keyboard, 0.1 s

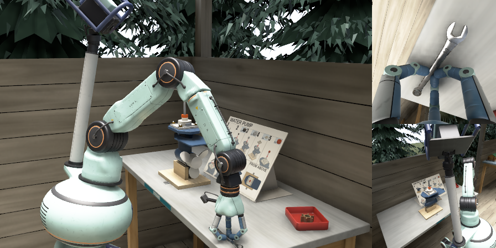R 134 591 1111, 0 100 -1, 89 0 46, 7, tips 0 -18 132, 6 5 133, -6 5 133. Base. Camera 1313, 0 20 98, 100 0 0

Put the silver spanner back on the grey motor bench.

> z2 thumb 0 -6 2 index 7 4 1 middle -8 4 2
